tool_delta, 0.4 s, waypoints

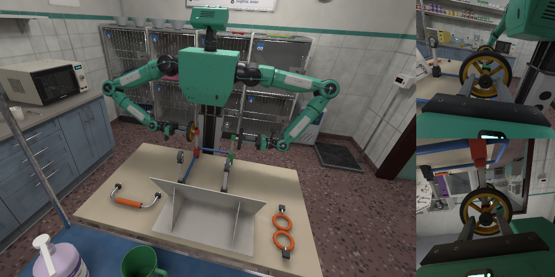R -100 574 1015, 97 -1 -22, 22 6 97, 49. L 240 576 942, -98 0 21, 21 2 98, 49. Base. Camera 761, 3 52 85, 100 -5 0

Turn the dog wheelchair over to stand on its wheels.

R500501500500500414500 L500500500 B500500500
